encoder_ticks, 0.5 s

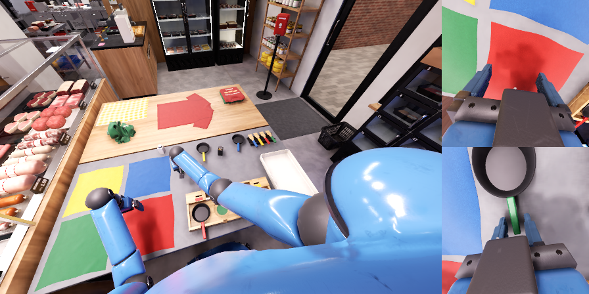R joints -24 37 49 -4 -75 20, 641 20 21, 21 2 -98, 9 -100 -1, 36. L joints 13 4 112 1 -111 -12, 454 297 87, 9 0 -100, 0 -100 0, 94. Torso joints 699. Base. Camera 102 -28 820, 60 -23 -77, -36 -93 0
1774,2472,2608,2005,1195,2272,36,2194,2092,3324,2060,784,1908,94,699,0,0,2048

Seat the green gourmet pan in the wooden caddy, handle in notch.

1774,2469,2614,2005,1192,2273,0,2194,2092,3324,2060,784,1908,94,699,0,0,2048
